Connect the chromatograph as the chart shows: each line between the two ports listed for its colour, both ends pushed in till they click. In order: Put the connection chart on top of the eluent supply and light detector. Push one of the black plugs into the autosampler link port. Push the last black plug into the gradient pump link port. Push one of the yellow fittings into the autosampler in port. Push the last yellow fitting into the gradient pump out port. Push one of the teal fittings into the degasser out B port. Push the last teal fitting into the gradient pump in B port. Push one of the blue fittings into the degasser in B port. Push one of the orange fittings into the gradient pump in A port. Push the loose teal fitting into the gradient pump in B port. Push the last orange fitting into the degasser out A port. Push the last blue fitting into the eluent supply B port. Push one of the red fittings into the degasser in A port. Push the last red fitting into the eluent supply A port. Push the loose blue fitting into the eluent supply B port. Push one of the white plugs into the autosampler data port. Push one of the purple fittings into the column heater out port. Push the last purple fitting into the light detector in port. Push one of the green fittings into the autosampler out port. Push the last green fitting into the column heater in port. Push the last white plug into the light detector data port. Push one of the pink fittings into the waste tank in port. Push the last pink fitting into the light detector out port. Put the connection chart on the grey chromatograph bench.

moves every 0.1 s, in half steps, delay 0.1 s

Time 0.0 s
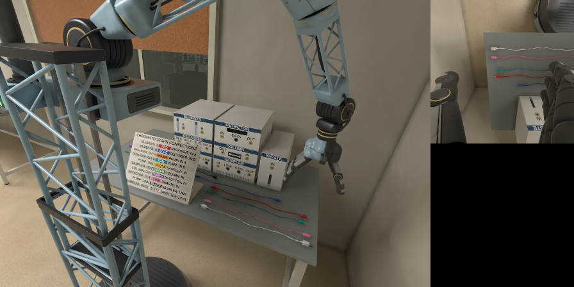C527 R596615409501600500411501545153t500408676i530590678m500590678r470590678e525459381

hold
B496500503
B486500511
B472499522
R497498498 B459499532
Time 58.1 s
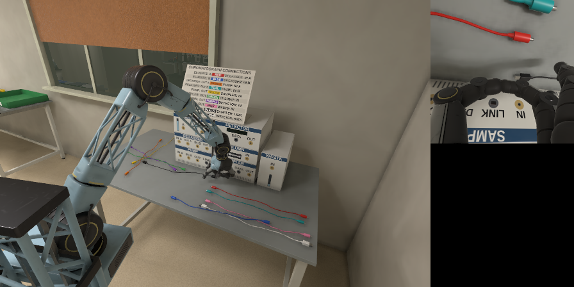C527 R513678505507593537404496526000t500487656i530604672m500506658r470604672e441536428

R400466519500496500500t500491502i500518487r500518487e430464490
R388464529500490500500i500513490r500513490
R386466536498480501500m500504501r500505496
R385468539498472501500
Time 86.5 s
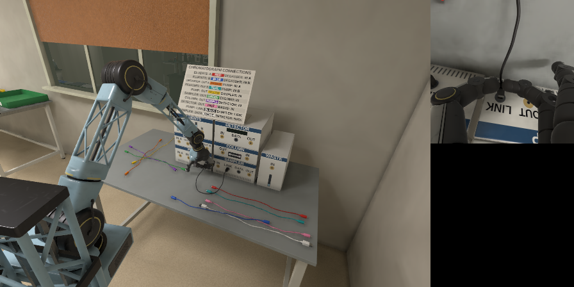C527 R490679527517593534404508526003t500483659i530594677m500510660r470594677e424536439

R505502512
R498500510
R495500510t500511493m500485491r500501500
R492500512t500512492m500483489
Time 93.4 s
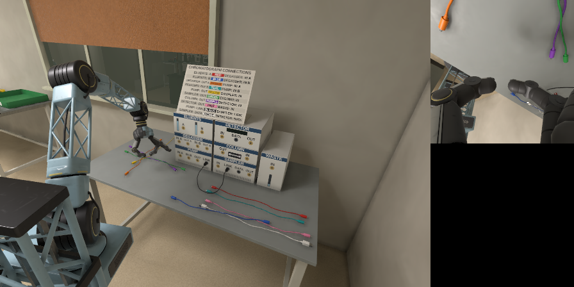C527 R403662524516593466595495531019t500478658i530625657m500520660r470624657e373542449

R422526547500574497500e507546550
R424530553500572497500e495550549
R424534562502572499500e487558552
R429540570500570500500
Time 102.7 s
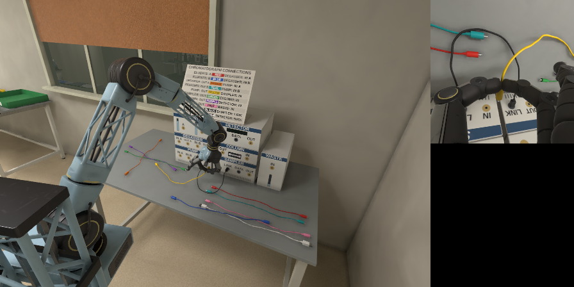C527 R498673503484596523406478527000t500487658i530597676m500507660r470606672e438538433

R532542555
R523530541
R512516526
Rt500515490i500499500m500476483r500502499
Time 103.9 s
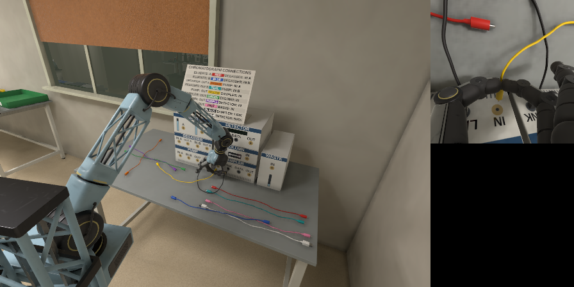C527 R506681517485596524406479526000t500487659i530593677m500507661r470600675e444547442

R506500519
R505504514
R505502512
R502496509
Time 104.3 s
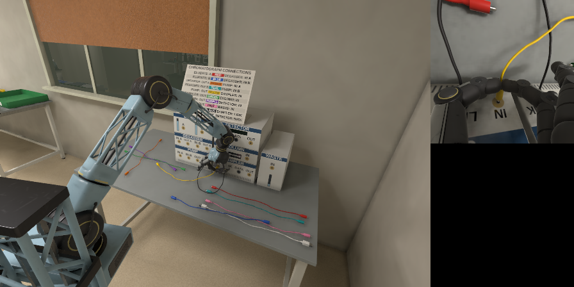C527 R507681521485596524406479527000t500487659i530593677m500507661r470600675e445549444

R500494506t500510494i500501500m500484490r500500499
R499492508t500512492m500482488
R499494508t500514491m500479486r500499500
Rt500515490m500477484r500496502
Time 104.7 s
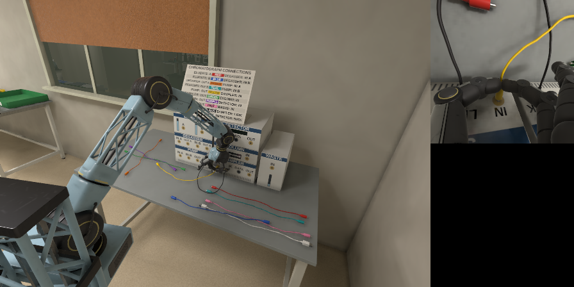C527 R507680521485596524406479527000t500487659i530595676m500507661r470599674e444549443

Rt500517489m500475482r500495502
Rt500517488m500474480
hold
R500494506
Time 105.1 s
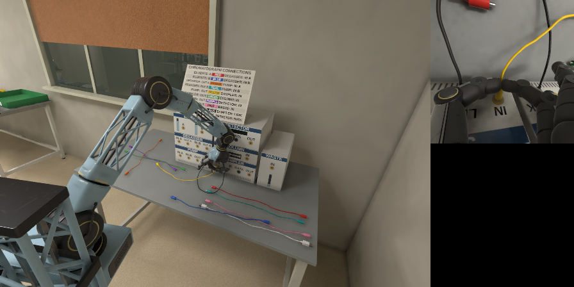C527 R507680521485596524406479527000t500487659i530595677m500507661r470594676e444549444

R500492506
R500490503
R501490507
R503492513
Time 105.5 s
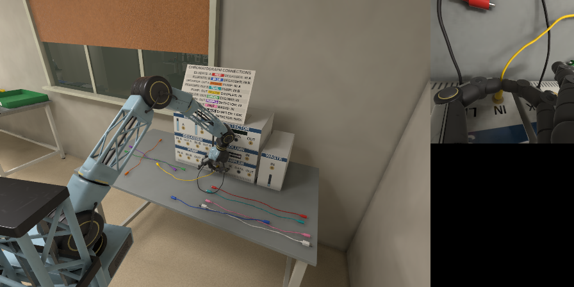C527 R507679521485596523406479527000t500487659i530595677m500507661r470594676e444549443

R505494514
R505494514
R503494513
R505494514
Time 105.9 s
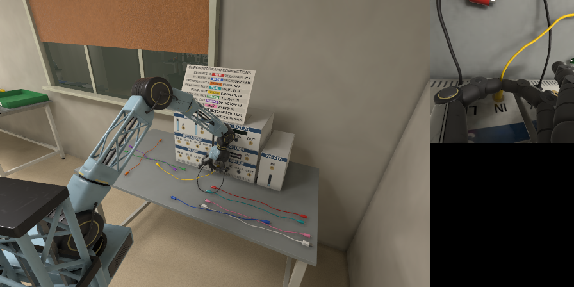C527 R508680522485596523406479527000t500487659i530595677m500507661r470594676e445550444

hold
hold
R502496509i500501499m500474481r500501500
R501498504t500511492i500509495m500484488r500509496
R500498503t500499498i500517491m500500496r500520489
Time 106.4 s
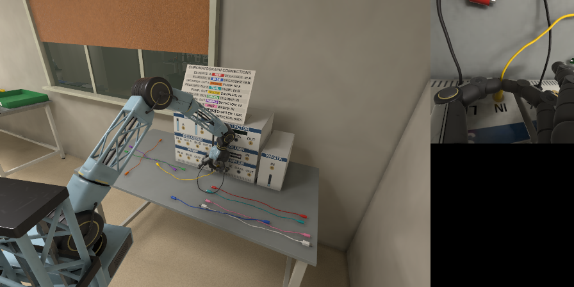C527 R508680522485596523406479527000t500487659i530597675m500507661r470597675e445549444

Rt500492500i500523486m500511499r500522486
Rt500491501i500519487m500513500r500520486
Rt500490501i500514489r500513490
R502494499t500491500
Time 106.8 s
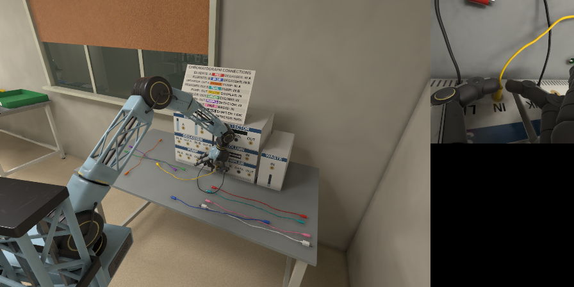C527 R507679522485596524406479527014t500482658i530621660m500519660r470623659e444549444

R501486492m500501500e489492496
R497476481t500494500e485482489
R485470473500498500500t500498500
R468472467500496500500t500502500
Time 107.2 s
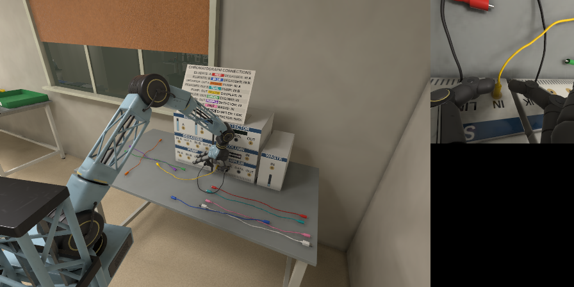C527 R506675519485596524406479526022t500475657i530625657m500520660r470624657e442545441

R450478467502492499500t500503500
R425482475502486499500
R403484484503482497500t500502500
R384486495503476495500
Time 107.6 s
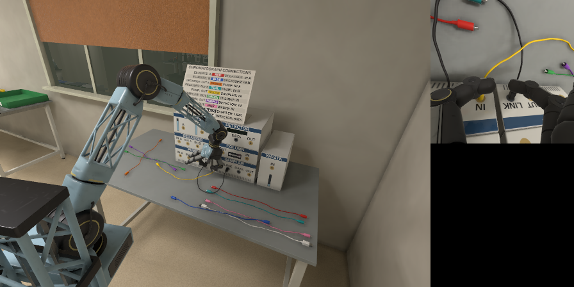C527 R491671514485596525403480517019t500478657i530625657m500520660r470624657e434536433

R377488502505472496500e444464472
R378492509505470496500
R377496515506468498500
R378496519507466496500
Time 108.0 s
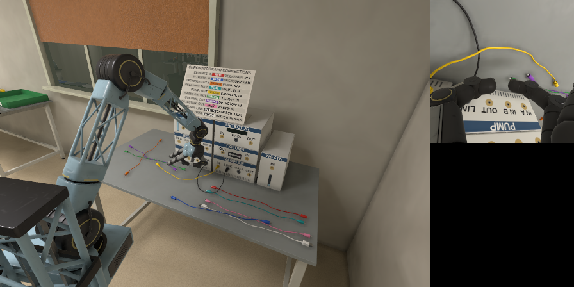C527 R465669515483595525401484495019t500478657i530625657m500520660r470624657e423529427

R379498523507466496500
R380500530507466499500e469492498
R380504536507466499500e471498507
R385508542510468499500e478502514
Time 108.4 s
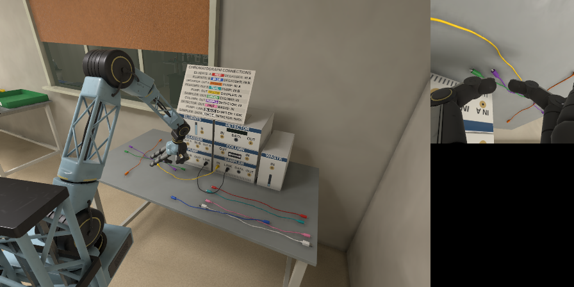C527 R439670521479594526406487470019t500478657i530625657m500520660r470624657e416527426

R392512550508470501500
R403518559508472501500
R418524564506476500500
R445528564506482500500
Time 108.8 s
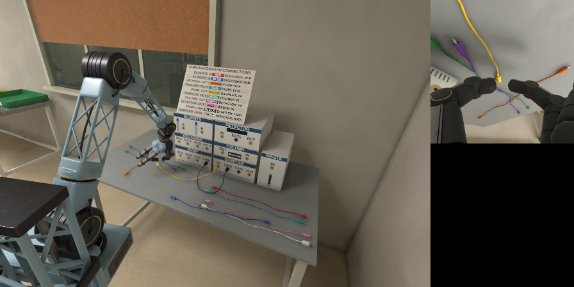C527 R418673533474593526414490450019t500478657i530625657m500520660r470624657e414530434

R472530562504488502500
R493526549504492502500e532534536
R505520536504494502500e541526523
R509510519e529514509
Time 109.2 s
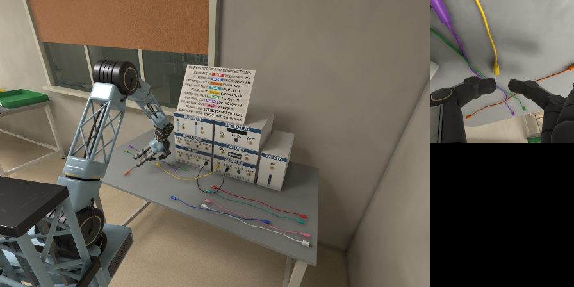C527 R415679544472593526418491444019t500478657i530625657m500520660r470624657e418537442

Re511504504
hold
hold
R500500500
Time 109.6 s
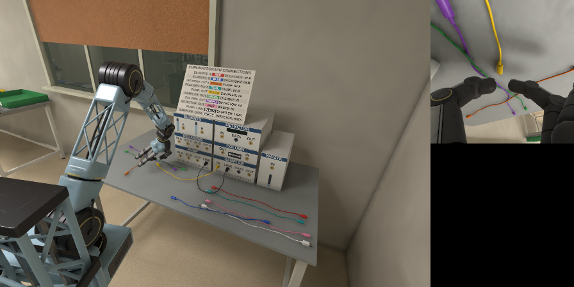C527 R415679545472592526418491444019t500478657i530625657m500520660r470624657e419538442

hold
R500508500500498500500e510506502
R502528499500496500500e528516508
R503544497500494500500e540524515
R500550497500494500500e546528519
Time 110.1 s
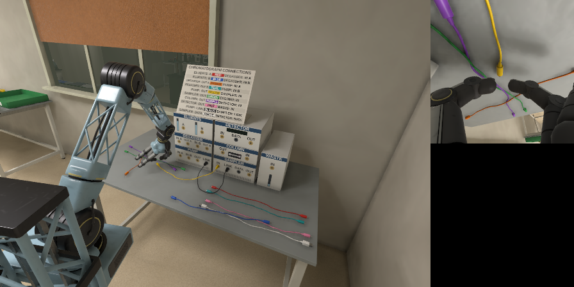C527 R415683545471592526419491442019t500478657i530625657m500520660r470624657e424541444

R499546498500496500500e541528517
R500538500500498500500e532522512
R500522500e519514507
Re510506502
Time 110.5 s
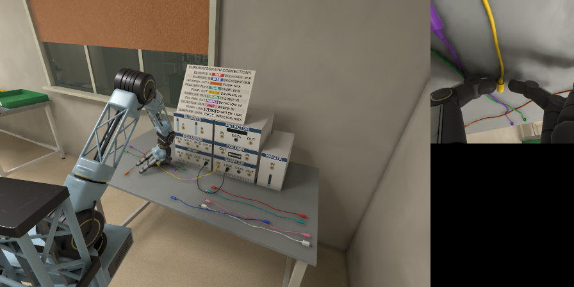C527 R415692545471592525421491440018t500479657i530625657m500520660r470624657e431545447

Rt500499502
hold
hold
Rt500501502m500496500
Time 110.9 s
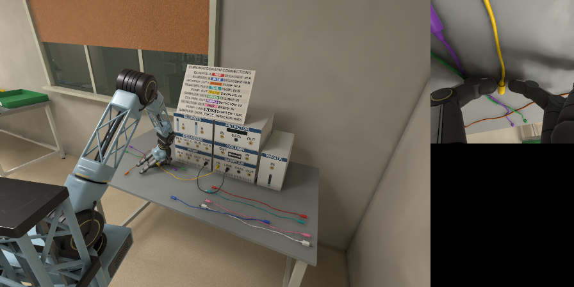C527 R415692545471592525421492440018t500479657i530625657m500520660r470624657e431545447

Rt500503501m500495500
Rt500503501m500495500e511506501
Rt500503501m500495500
Rt500502501m500495500
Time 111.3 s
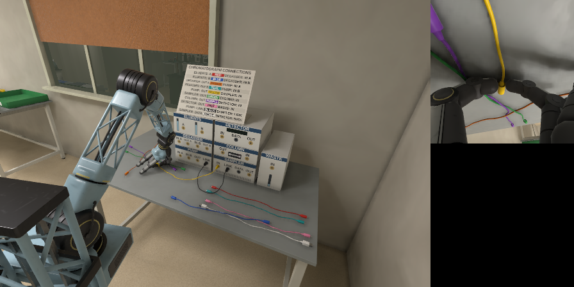C527 R415692545471592525421492440009t500482657i530625657m500514660r470624657e432545446

Rt500502501m500495500
Rt500498501m500499499
Rt500504498i500497503m500491494r500498501
Rt500509495i500493506m500482488r500495504
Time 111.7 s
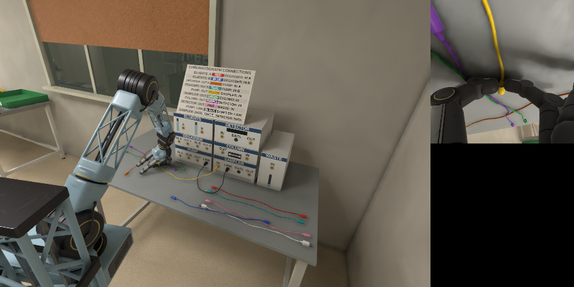C527 R415692545471592525421492440007t500483656i530624657m500512660r470624658e432545446

Rt500514492i500493506m500476483r500493506
Ri500492506r500492506
Rt500515492i500492506m500475483r500492506
R499502498i500492506r500492506
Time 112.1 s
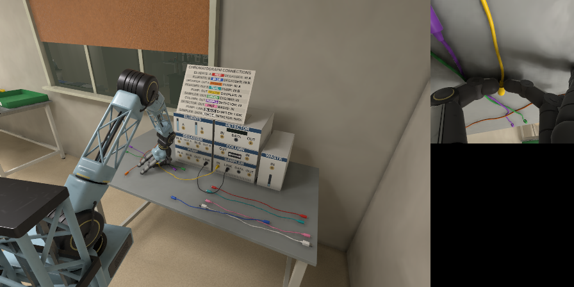C527 R415692544471592525421491440006t500483656i530618663m500512660r470614665e432546446

R499494498i500492506r500492505e507498496
R498486501t500513494i500492506m500480488r500492505e508494491
R501480502t500511495i500492505m500483490r500492505
R500476500t500509496i500493505m500486492r500492504
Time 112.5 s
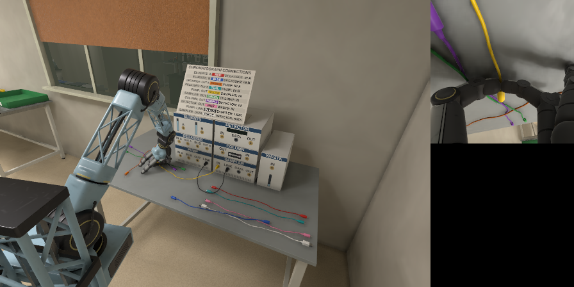C527 R415689544471592525421491440000t500486657i530609669m500507658r470605671e433545445

R500472500t500507497i500494504m500490495r500493504
R500466500t500505498m500493497r500496502
R500462500t500503499i500503498m500496499r500501499
R500468500i500507495r500507496
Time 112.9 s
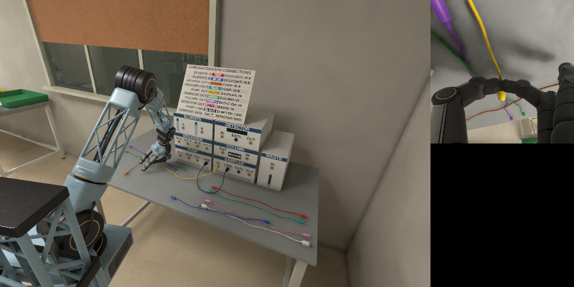C527 R415682544471592525421491440000t500485657i530605672m500507659r470599675e431541442

R500484500i500507495r500509495
Ri500505496r500508495
Ri500502498r500506496
hold
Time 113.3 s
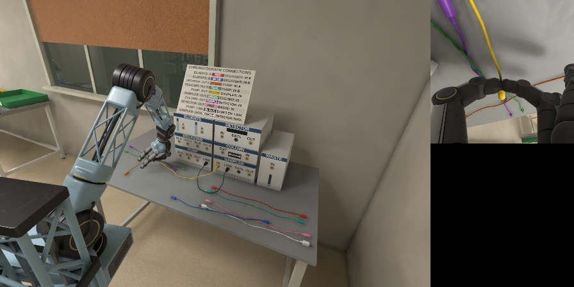C527 R415680544471592525421491440000t500486657i530612667m500507660r470609669e431540441

R505492493500502500500
R515478481499508498500r500502499
R532464464496516498500
R546458446493526498500
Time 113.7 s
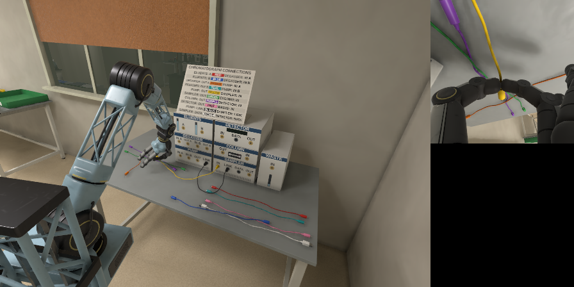C527 R418676541473593525417491445000t500486657i530612667m500507660r470612667e429536436

R564456433490538498500r500501499
R576458423489550499500i500501499
R592464422486558499500i500502499r500502499
R603472426484560500500r500502498e469470458
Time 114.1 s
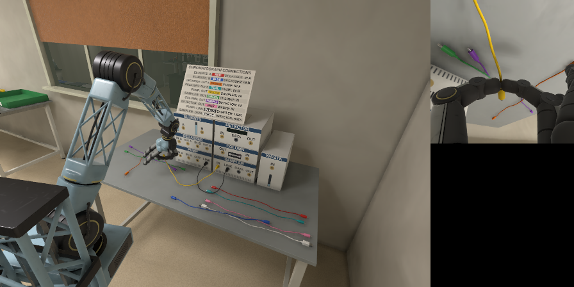C527 R435668525483595527403489477000t500486657i530613666m500507660r470613666e424527423

R610488441486558502500i500502499r500502499
R616506462486556502500i500502499r500502498
R617526491489546502500t500504499i500501499m500494497r500501499
R602546522491532502500t500504498
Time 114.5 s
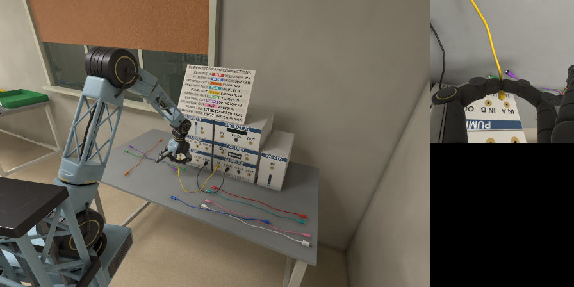C527 R458668517490597524403486517000t500486657i530616664m500508660r470615664e425527422

R581556544494520500500t500505498m500493496r500499501
R556556552i500498501m500492495
R535544546t500506497m500491495r500498502
R523534538i500498502m500490494r500498502
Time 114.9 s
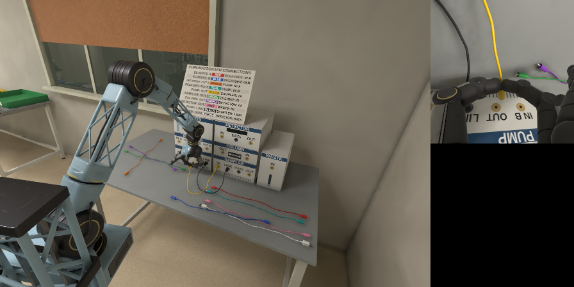C527 R472679526491597521405486526000t500486658i530613666m500508660r470614665e433537435

R512522526i500498502m500489494r500497502
R503510513t500507496i500497502m500488493r500497502
Ri500496502r500496502
Rt500508496i500494504r500493504
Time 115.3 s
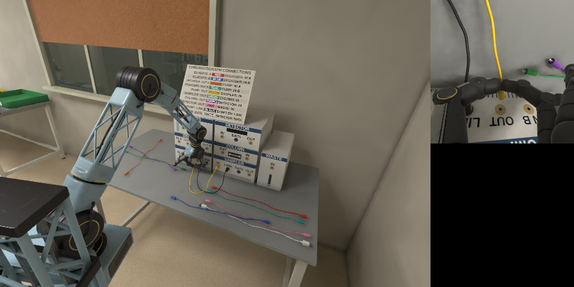C527 R474682530492597522404486526000t500486658i530610668m500507660r470610668e435540439

Ri500492505r500492505
R502496506i500492505m500487493r500492505
R506488516i500493504r500492504
R508488522501502502500i500495503m500487492r500494503
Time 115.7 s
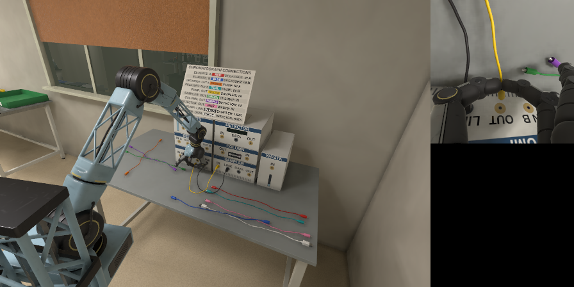C527 R474681531492597522404486526000t500486658i530602673m500507661r470601674e435540439

R507496520i500496502r500495502
R506502516r500496502
R503504513
R501500510i500498500
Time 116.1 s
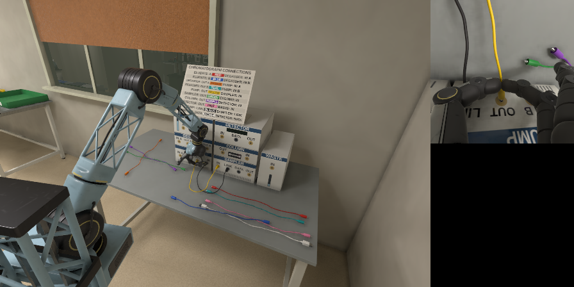C527 R475681535492597522405486527000t500486658i530598675m500507661r470595676e436542441

R495496510t500506497i500499500m500491495r500502499
R492494509t500504498i500505497m500493496r500507496e487498506
R491492511i500510495r500511494
R494494511t500505497i500511494m500492495r500511494
